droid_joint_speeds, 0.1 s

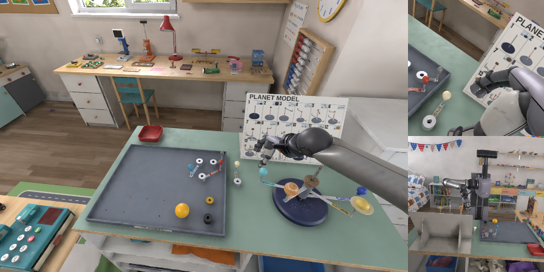R joints 127 81 56 114 -100 -50 57, 509 -249 1000, 8 37 -93, 98 -22 0, 55, tips 13 5 105, 19 73 106, 5 73 106, -8 34 55. Torso joints 757. Base. Head -8 41. Camera 134 -14 1439, 75 -10 -65, -14 -99 0

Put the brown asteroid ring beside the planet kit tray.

[0.35, 0.55, 0.24, -0.32, 0.53, -0.61, -1.02, 0.32, 0.000, 0.000, 0.000, 0.000, 0.000, 0.000, 0.000, 0.000, 0.000, 0.000, 0.000, 0.000, 0.000, 0.000, 0.000, 0.00, 0.00, 0.00]
